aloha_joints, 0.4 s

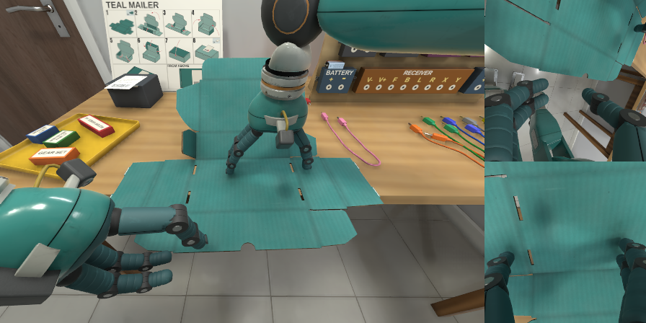R joints 68 32 -66 91 64 -86 -22, 452 -52 25, 6 1 -100, -3 100 1, 126, tips 0 -77 144, 12 76 145, -12 76 146. L joints 36 63 -61 138 -134 50 9, 276 77 45, 18 -59 -79, 25 -75 61, 43, tips 0 31 145, 12 -30 146, -12 -30 147. Torso joints 483. Base. Head 0 42. Camera 192 0 266, 74 0 -67, 0 -100 0
[0.623, 1.095, -1.070, 2.416, -2.342, 0.872, 0.160, 0.34, 0.000, 0.031, 0.145, 0.012, -0.030, 0.146, -0.012, -0.030, 0.147, 1.181, 0.556, -1.153, 1.591, 1.116, -1.508, -0.381, 1.00, 0.000, -0.077, 0.144, 0.012, 0.076, 0.145, -0.012, 0.076, 0.146, 0.483, 0.000, 0.000, 0.000, 0.000, 0.734]

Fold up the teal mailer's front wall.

[0.627, 1.096, -1.073, 2.409, -2.332, 0.865, 0.146, 0.35, 0.000, 0.031, 0.145, 0.012, -0.030, 0.146, -0.012, -0.029, 0.147, 1.169, 0.521, -1.163, 1.500, 1.138, -1.493, -0.434, 1.00, 0.000, -0.077, 0.144, 0.012, 0.076, 0.146, -0.012, 0.077, 0.145, 0.483, 0.000, 0.000, 0.000, 0.000, 0.733]
